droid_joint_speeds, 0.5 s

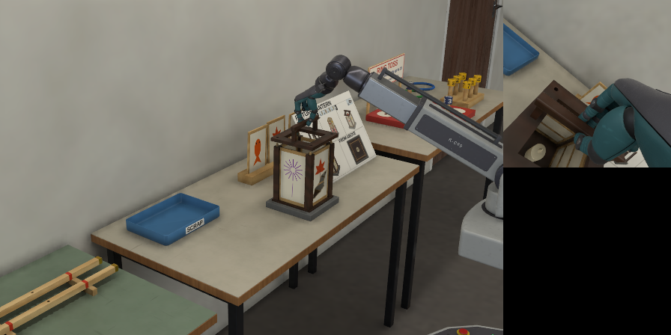R joints -18 116 154 -10 -80 15, 701 198 1095, 0 0 -100, 100 4 0, 11, tips 15 34 122, 23 59 122, 6 60 123, -8 29 70, -16 30 61. Torso joints 516. Base. Camera -512 1974 1820, 58 -72 -38, -78 -63 0

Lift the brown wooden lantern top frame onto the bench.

[-0.28, 0.01, 0.073, -0.16, -0.07, 0.25, 1.00, 0.000, 0.000, 0.000, 0.000, 0.000, 0.000, 0.000, 0.000, 0.000, 0.001, -0.001, -0.011, -0.002, 0.002, -0.006, 0.000, 0.000, 0.000, 0.000]
